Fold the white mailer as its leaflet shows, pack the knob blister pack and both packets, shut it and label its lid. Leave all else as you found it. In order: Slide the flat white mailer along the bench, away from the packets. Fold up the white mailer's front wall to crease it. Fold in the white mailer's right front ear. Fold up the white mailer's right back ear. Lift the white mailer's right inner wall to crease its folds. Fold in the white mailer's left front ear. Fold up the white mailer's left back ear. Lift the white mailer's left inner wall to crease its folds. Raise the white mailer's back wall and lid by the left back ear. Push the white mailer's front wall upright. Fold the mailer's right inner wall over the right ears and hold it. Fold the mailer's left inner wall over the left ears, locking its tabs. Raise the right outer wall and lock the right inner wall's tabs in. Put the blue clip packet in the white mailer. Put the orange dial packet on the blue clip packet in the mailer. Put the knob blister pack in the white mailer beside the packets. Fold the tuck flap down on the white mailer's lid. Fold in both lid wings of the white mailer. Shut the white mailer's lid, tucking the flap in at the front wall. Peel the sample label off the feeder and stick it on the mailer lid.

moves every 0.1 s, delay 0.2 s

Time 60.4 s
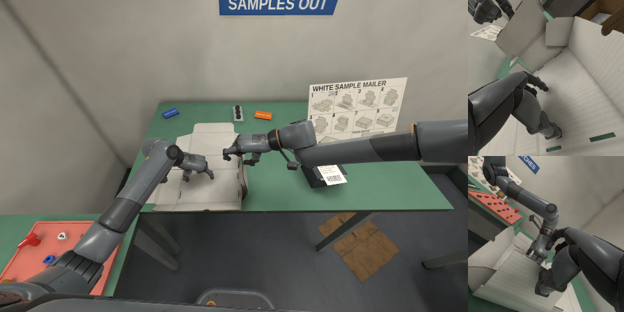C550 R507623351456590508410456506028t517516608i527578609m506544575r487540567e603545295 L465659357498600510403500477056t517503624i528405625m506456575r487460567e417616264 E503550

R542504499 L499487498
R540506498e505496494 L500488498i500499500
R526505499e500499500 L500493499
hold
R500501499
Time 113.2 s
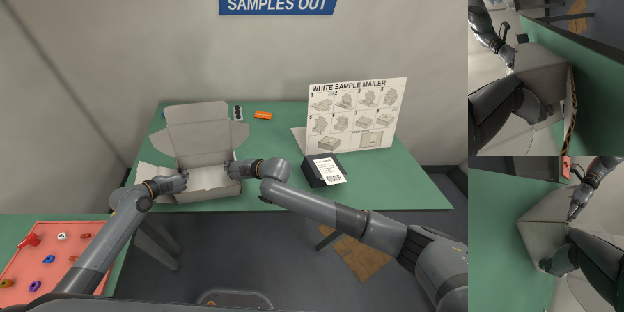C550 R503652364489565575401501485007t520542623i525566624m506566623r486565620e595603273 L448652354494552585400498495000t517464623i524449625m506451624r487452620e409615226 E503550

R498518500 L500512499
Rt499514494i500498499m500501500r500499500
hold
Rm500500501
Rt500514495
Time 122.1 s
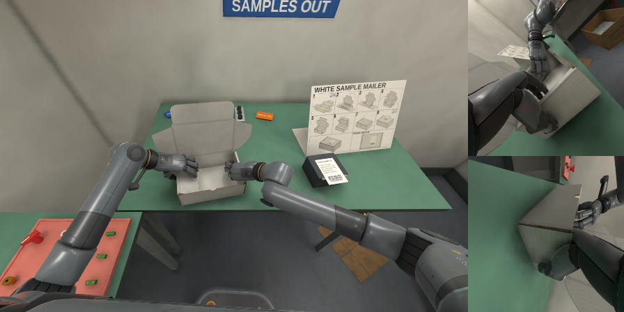C550 R506654367488563576401501484010t519536623i525562623m506564622r486566621e600603276 L455648352508597522403512480054t517488623i527417624m506417625r484420621e413615255 E503550

Ri500498500 L501508501502497513500t501495500i500504500m500503500r500503500
Rt501502499 L501507502502497512500t500495500i500504500m500503500r500503500
L500507501502498511500t500495500i500504500m500503500r500503500
L500507501502498510500t500494500i500505500m500504500r500503500
L500507501502497509500t500494499i500505500m500504499r500503500
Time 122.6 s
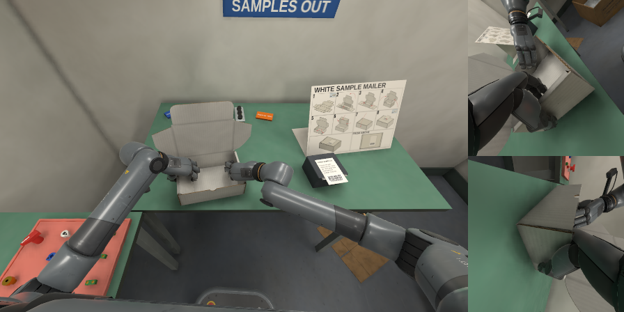C550 R506654367489563576401501485010t519536623i525562623m506564622r486566621e600603276 L454651352483595525404490474044t517482623i526422624m506421625r485425621e413615255 E503550

L500505502502498508500t500493499i500506500m500504500r500503500
L500504501503499506500t500493498i500506499m500504499r500504500
Rt500502499 L500504501504499504500t500492499i500506499m500504500
L499503500504499502500t500491499i500507499m500504500r500503500
Ri500499499 L499502500504500501500t500491499m500503500r500502500
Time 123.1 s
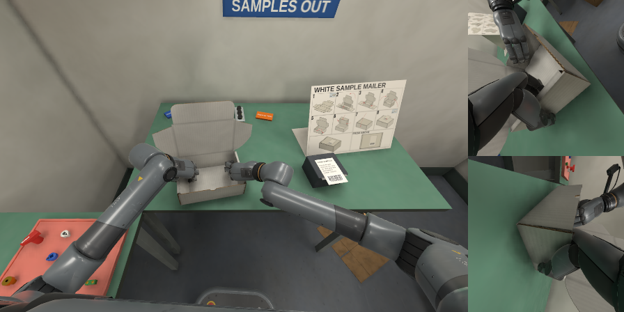C550 R506654367488563576401501484010t519536623i525562623m506564622r486566621e600603276 L453653352469591529407478470031t517475623i526428624m506427624r485430621e413615254 E503550

L499502500505501501500t500491498i500507499m500504499r500503500
L500502501506501500500t501490498i500508499m500504499r500504500
Rt500503500 L499502500507501498500t501490498i500508499m500504500
L499502501507502498500t501490498i500508499m500504500
L498503500507502498500t501489497i499509498m500505499r500503500
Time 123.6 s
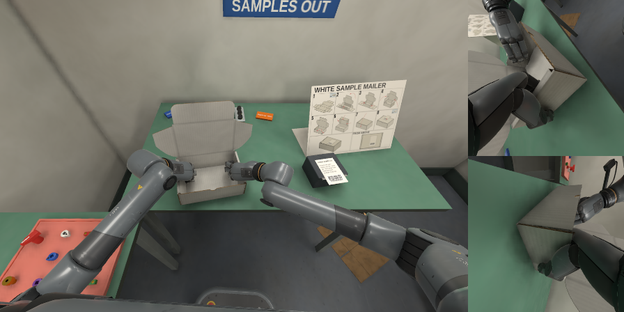C550 R506654367488564576401501484010t519536623i525562623m506564622r486566621e600603276 L451653352469588537407481469019t517469622i525433624m506433623r486434621e412615248 E503550

L498502500509503497500t501488496i499510497m500505498r500503500
L498502501509504496500t501487496i499511497m500506498r500503500
Rt501503499i500499500 L499502501506503497500t502487496i499511497m500506498r500504499
Lt502488496r500505498
Lt502488496i500509497m500505499r500505498
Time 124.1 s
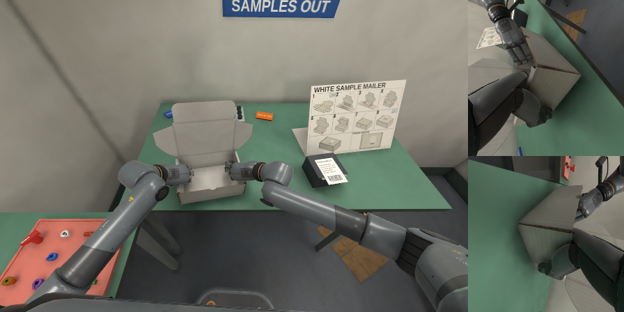C550 R506654367488564576401501485010t518536624i525562623m506564622r486566621e600603276 L450653352477583551405491472009t516463621i525438623m506437623r486437621e410614241 E503550

Lt502487496m500505499
Lt503486495i500509497m500505499
Lt503484494i499510497m500506498
Lt503483494
Lt503481493i499511497m500507498r500504499
Lt503480492i499512496m500508497
Lt504479491i499513495m500509497
Rt500504499 Lt504477490i499514494r500505498
